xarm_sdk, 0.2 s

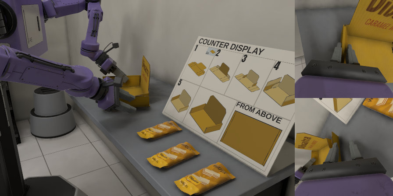R 485 -243 51, 72 43 -54, 2 -80 -60, 36. L 473 107 38, 73 -6 -68, -1 -100 8, 19. Base. Camera 462 -1072 386, 9 93 -35, 100 -10 0
right.set_servo_cartesian([485.5, -242.7, 50.9, -132.1, -36.1, -31.4])
right.set_gripper_position(326)
left.set_servo_cartesian([473.0, 107.1, 38.2, 173.7, -47.1, 4.0])
left.set_gripper_position(171)
base.move(0.0, 0.0, 0.0)

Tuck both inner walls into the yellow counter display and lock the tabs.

right.set_servo_cartesian([490.9, -225.4, 56.5, -130.7, -35.0, -31.2])
left.set_servo_cartesian([473.8, 106.9, 37.1, 174.3, -46.9, 3.4])
left.set_gripper_position(83)
